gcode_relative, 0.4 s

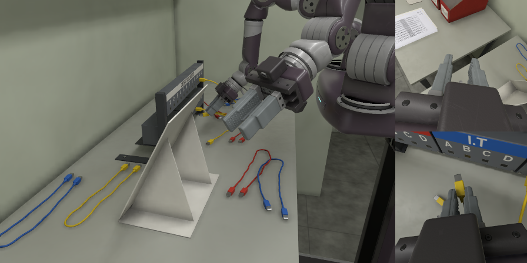R 526 -173 111, 61 32 -72, 46 -89 -1, 14. L 320 526 364, 55 64 -53, 76 -65 -1, 29. Base. Camera 263 987 563, 24 -88 -41, -97 -26 -1

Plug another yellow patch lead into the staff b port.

T1 G91 G1 X-14.3 Y-89.0 Z9.6 A-0.4 B0.4 C-16.1 S0.4
T2 G91 G1 X0.0 Y-0.3 Z0.2
